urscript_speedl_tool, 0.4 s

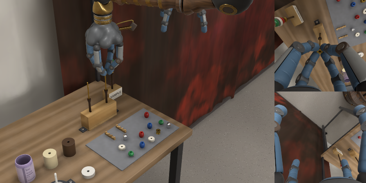R 186 574 1402, 0 100 0, -73 0 -68, 195, tips 0 -110 179, 109 0 179, 0 109 179, -109 0 179. L -111 649 1136, 0 100 0, 94 0 -34, 11, tips 0 14 179, 16 0 179, 0 -16 179, -15 0 179. Camera 852, 0 55 84, 100 0 0

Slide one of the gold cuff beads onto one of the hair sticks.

speedl(in_tool([0.000, 0.000, 0.000, 0.00, 0.00, 0.00]), a=5) # right
rq_move(0) # right
set_thumb([0.000, 0.000, 0.000]) # right
set_index([0.000, 0.000, 0.000]) # right
set_middle([0.000, 0.000, 0.000]) # right
set_ring([0.000, 0.000, 0.000]) # right
speedl(in_tool([-0.001, 0.002, 0.115, 0.00, 0.00, 0.00]), a=5) # left
rq_move(255) # left
set_thumb([0.000, 0.003, 0.001]) # left
set_index([0.000, 0.002, -0.001]) # left
set_middle([0.000, 0.000, 0.000]) # left
set_ring([0.000, 0.000, 0.000]) # left
